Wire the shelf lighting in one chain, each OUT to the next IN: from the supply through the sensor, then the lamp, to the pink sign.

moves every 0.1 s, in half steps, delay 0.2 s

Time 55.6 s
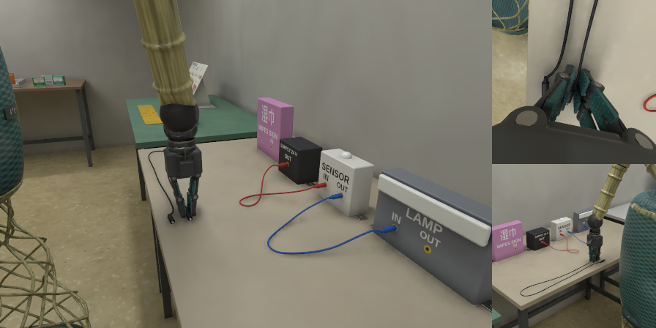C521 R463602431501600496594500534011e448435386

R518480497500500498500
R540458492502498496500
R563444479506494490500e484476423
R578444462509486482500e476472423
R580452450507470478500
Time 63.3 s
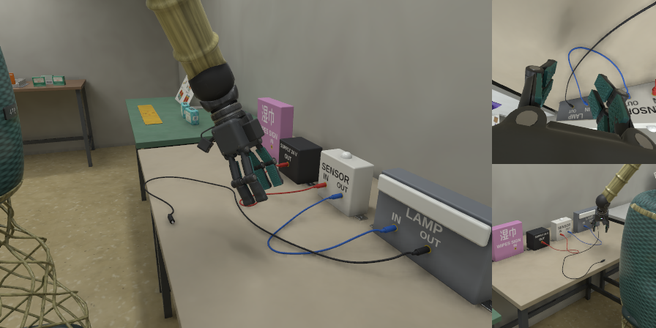C521 R504575402542589480551495586068e440428353

R393514561532546509500e504506492
R397520559529546519500e513516487
R401524557527544527500e519528483
R403530558522538535500e529538483
R405540556516528539500e541550490
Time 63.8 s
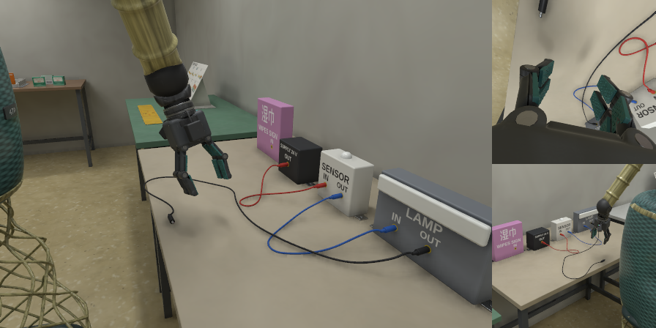C521 R475578417530595489582480553074e439428354

R418546548510516535500e546554500
R438548537505508524500e541546516
R463538524503502512500e529532519
R483520513
hold
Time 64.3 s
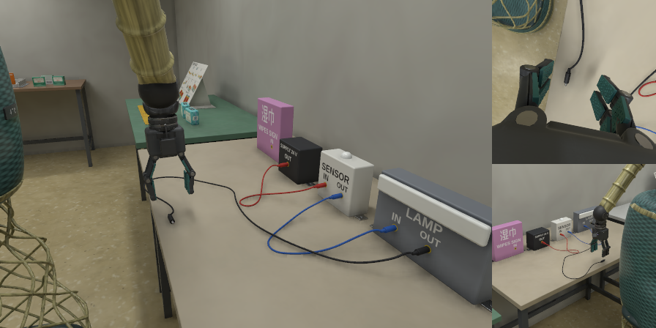C521 R453589429503600495593499536073e448438355

hold
hold
hold
R498518496500498502473
R498536490500494500500
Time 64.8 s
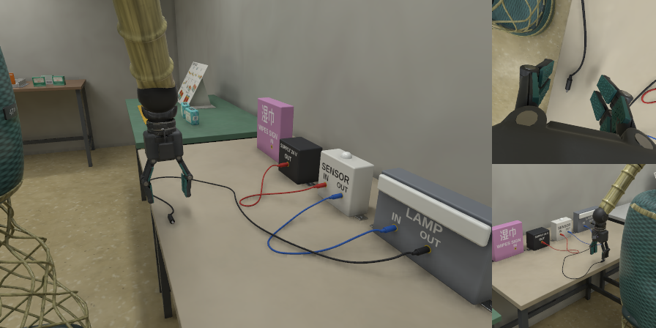C521 R453590429502600496593500536074e450440356

R498544490500492500500e519524513
R498538492500494500500e518524511
R498532496500496500500e516520511
R500522500e512514511
R500512500
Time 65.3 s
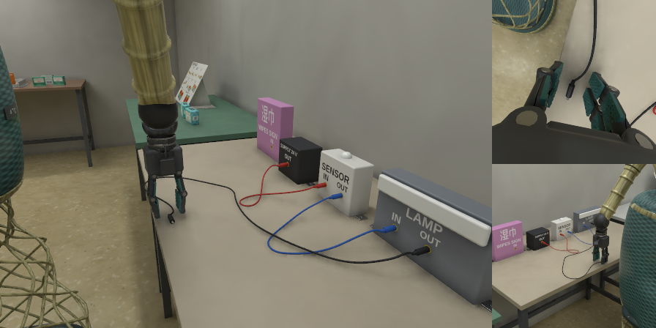C521 R452599427502600496591500541046e453445359

R500506500
R500502500500500500490
R500502500500500500460
R500502500500500498490
R498504500498500498463
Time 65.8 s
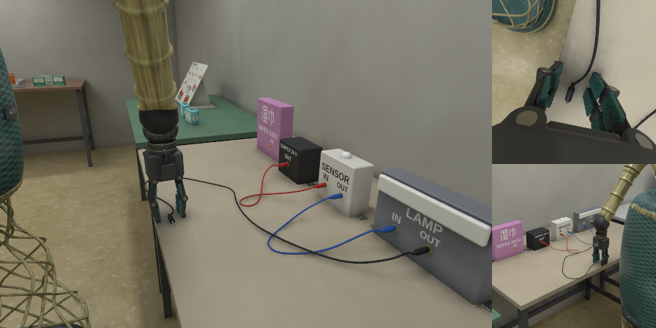C521 R452602427501600496591500541044e455447360

hold
hold
R500504500500500500500
hold
hold
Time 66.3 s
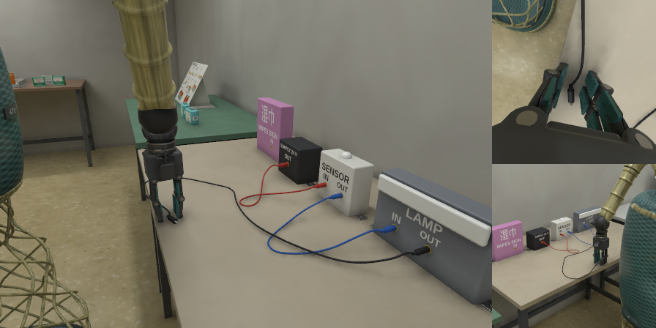C521 R452601427502600496591500541024e455446360

hold
hold
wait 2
R507476516502500498500
R512450533506498494500e481472487
R519436555519488487500e475468479
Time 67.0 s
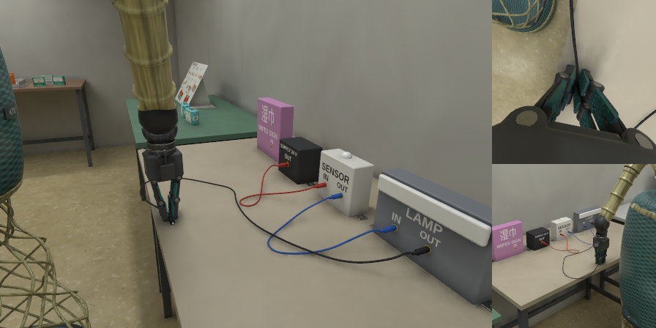C521 R452602427502600496591500541011e455446360

R525440571529476479500e477472477
R528452579529464477500
R528466579525454477500
R528476583517446479500
R530482587509444480500
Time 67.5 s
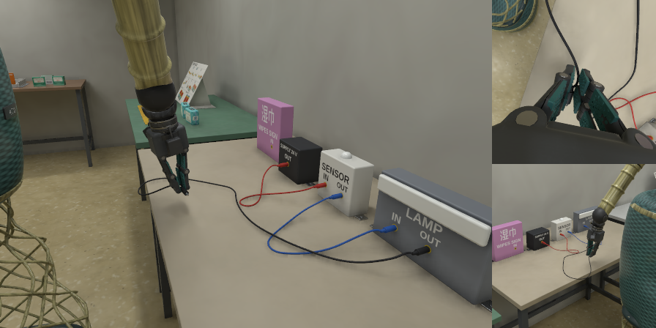C521 R458588442514598514582480554011e450439357

R534486596501442482500
R537490604497442484500e504498586
R539496606493442486500e512514579
R543500604493442486500e525534565
R547504604493442484500e536552552
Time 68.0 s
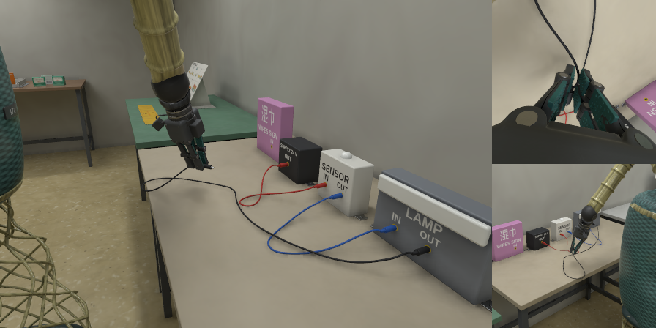C521 R466583467518594529540466585011e450438372

R551508604491444484500e540566548
R553512603485446487500e542580550
R555512601478448491500e541588562
R561518601472458499500e532590590
R567522601468470505500e521592613
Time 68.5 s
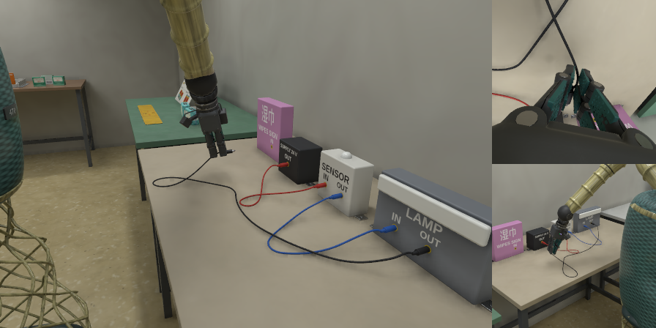C521 R479585495514595527487474596011e460454388

R570524595470484507500e508592621
R570522583478494505500e497580612
R559518561488500501500e494564584
R548514540494502498500e496548554
R527508517e499524526
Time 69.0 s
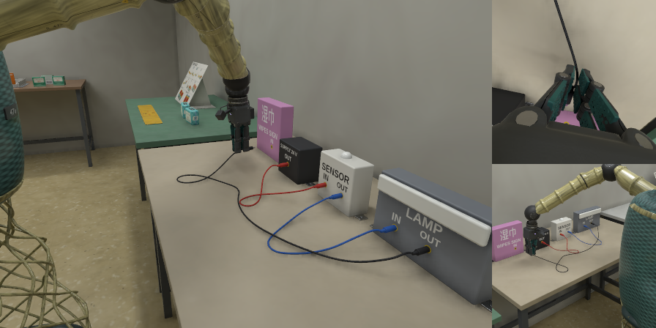C521 R497590520505600505464497593011e464478415

R510502504e500506508
Re500498500
R500500498500500500500
hold
hold
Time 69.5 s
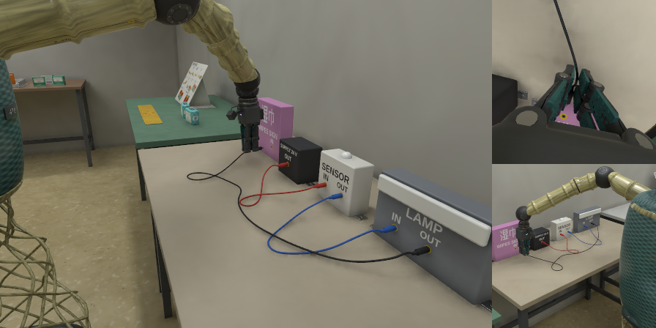C521 R503592526506600502464500593011e464485422

hold
hold
R500500498
hold
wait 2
R518500509
